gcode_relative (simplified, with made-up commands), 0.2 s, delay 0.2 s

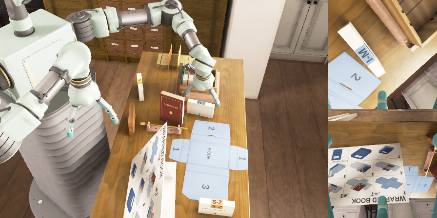R 378 -60 348, 0 0 -100, 0 100 0, 142, tips 0 -82 147, 71 41 147, -71 41 147. L 479 474 119, -12 31 -94, -33 88 34, 142, tips 0 89 143, 77 -45 143, -77 -44 143. Base. Camera 985 -456 1098, -43 55 -72, 79 61 0

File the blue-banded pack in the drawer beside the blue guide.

T2 G91 G1 X0.6 Y0.2 Z0.3
